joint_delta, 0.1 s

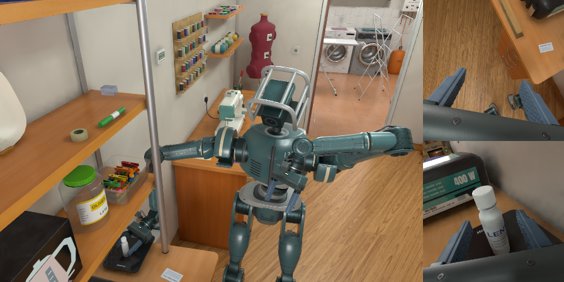R joints 59 77 -136 86 -57 -68 -10, 378 -588 68, 92 -34 -21, -35 -94 -1, 66. L joints 142 35 -105 125 -71 64 -129, 368 44 454, 43 -25 -87, -60 -80 -6, 80. Torso joints 438. Camera 1233 44 1151, -85 -23 -48, -26 96 0

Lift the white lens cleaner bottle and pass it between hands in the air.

R499500500500500498502500 L501501500500501501499500
